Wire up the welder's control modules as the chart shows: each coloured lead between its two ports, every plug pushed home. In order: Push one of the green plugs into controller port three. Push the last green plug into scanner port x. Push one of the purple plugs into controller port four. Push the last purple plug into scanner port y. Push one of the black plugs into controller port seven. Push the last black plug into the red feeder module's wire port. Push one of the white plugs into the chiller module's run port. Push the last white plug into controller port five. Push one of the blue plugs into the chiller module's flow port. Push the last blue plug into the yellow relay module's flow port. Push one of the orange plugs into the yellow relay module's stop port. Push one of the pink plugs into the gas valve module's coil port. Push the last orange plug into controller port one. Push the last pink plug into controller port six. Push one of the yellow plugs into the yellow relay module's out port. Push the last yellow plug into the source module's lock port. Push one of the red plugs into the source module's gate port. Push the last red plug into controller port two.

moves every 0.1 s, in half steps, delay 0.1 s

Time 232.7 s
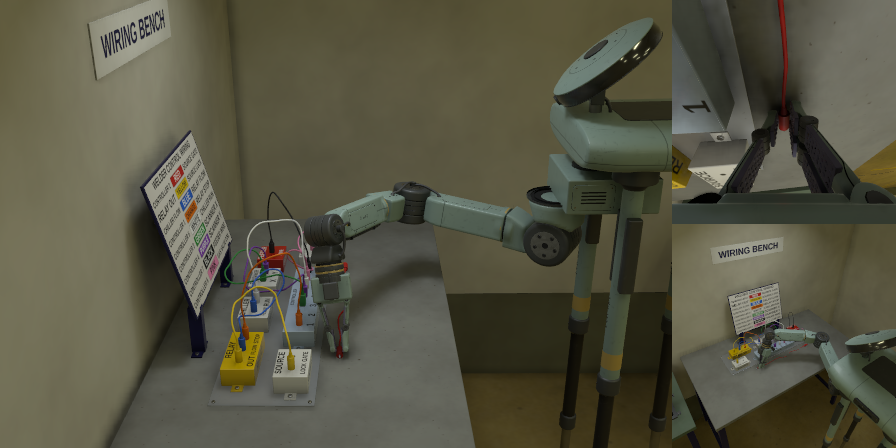C522 R493713610509593464599490498014e541669704

R515420490521484506500e490440456
R527420477523472507500
R539428465523460508500
R547440459520454510500
R550446454518450509500
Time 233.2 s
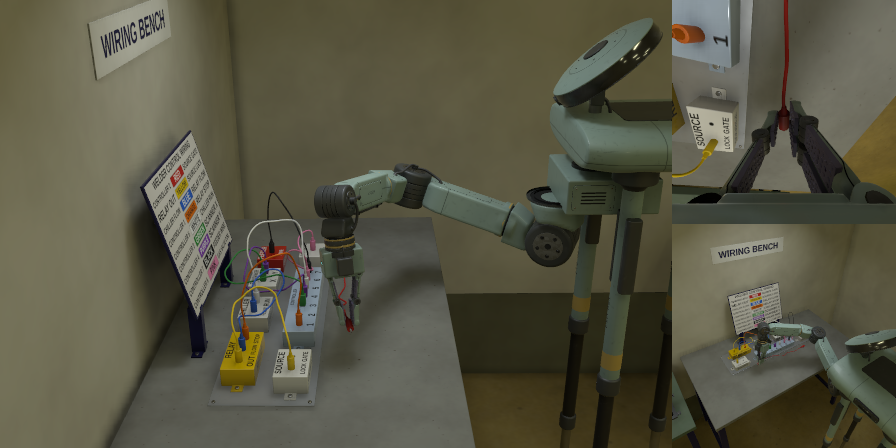C522 R501692603507599487597497525014e539651689

R553444451516448511500
R554440449517448513500
R557436445518446516500
R551440446520448518500
R540444447521450521500
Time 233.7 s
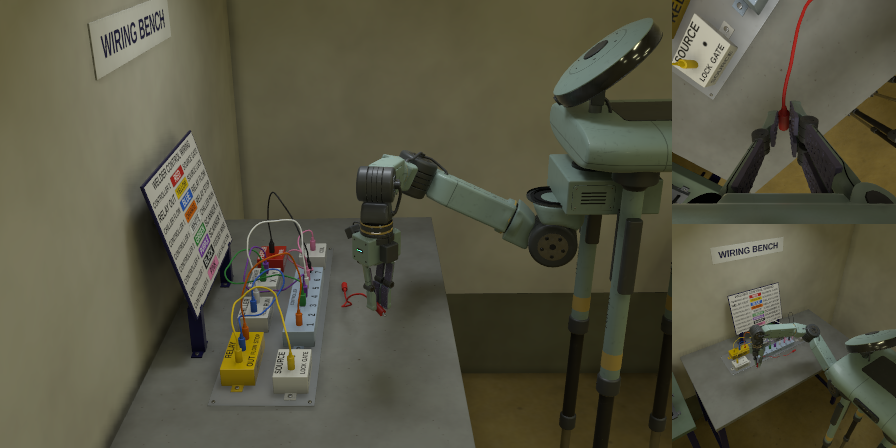C522 R516675589495600505572500569014e540638670

R513464460522454527500
R484486475520456533500
R458508488521460537500
R438522497522464541500e499500496
R428530505520468547500e485524508
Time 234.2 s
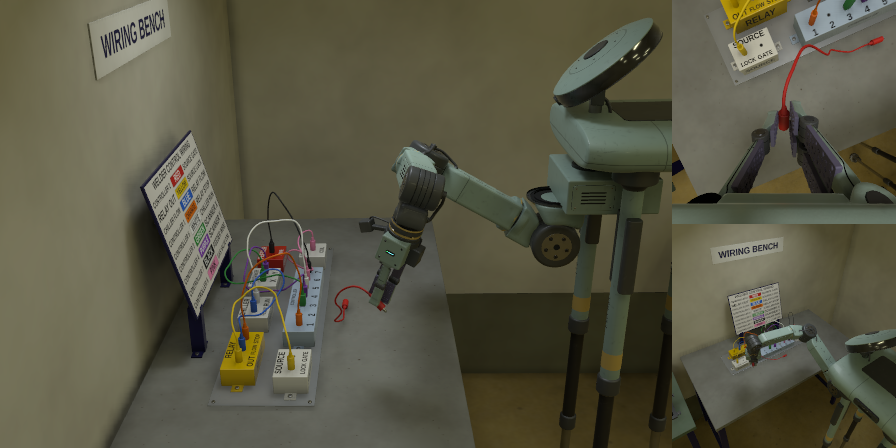C522 R510673582460590518539500592014e543632661

R424534510517470549500e485526523
R425538514513474549500e485528531
R424540518512476553500e483536537
R424542518510476555500e480546540
R426544519508478554500e482548541
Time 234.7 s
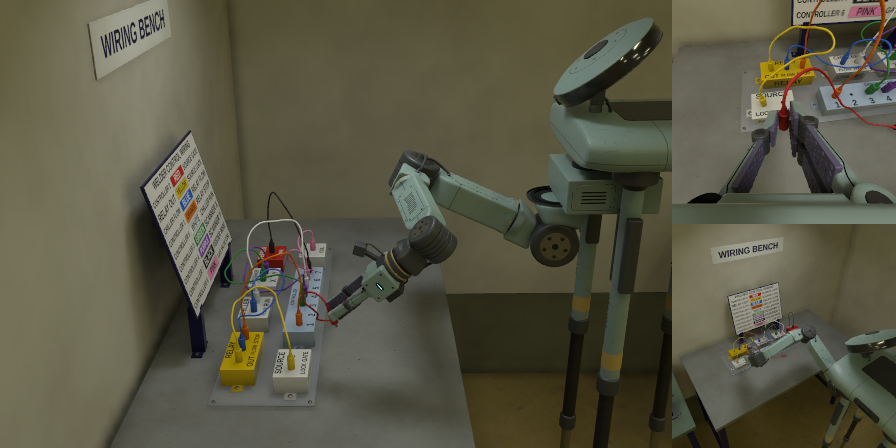C522 R489683586419557513515499599014e538641668

R426552519504484545500e484546533
R427558515501488532500
R450556509500492516500
R474550505
R491530504
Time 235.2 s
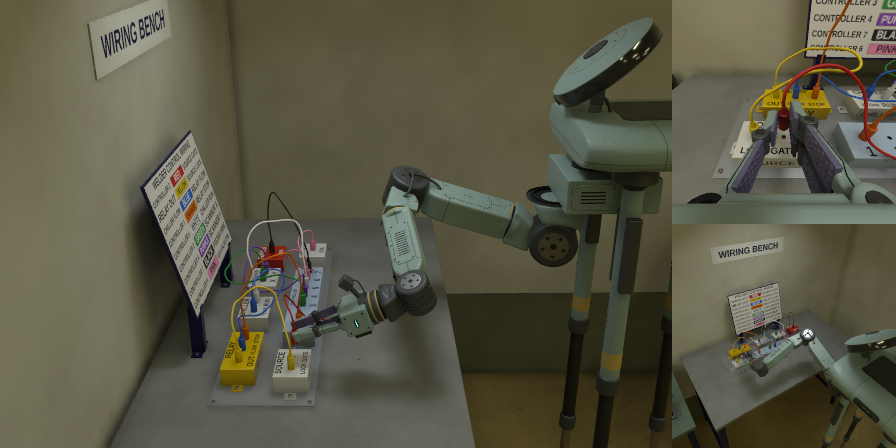C522 R474696589407535506506499600014e535650673

hold
hold
hold
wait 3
R500502500
R500506500
